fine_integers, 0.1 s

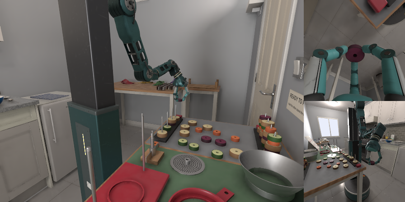R 507 -67 962, 0 0 -100, -44 90 0, 39, tips 0 -26 152, 25 14 152, -25 15 152. Base. Camera -469 -625 1231, 75 62 -25, 64 -77 -2
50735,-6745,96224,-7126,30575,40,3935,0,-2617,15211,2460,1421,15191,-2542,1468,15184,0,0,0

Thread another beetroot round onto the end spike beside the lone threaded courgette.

50633,-6802,96381,-7126,30574,40,2454,0,-412,14208,-340,20,13690,253,-229,13587,1,0,0
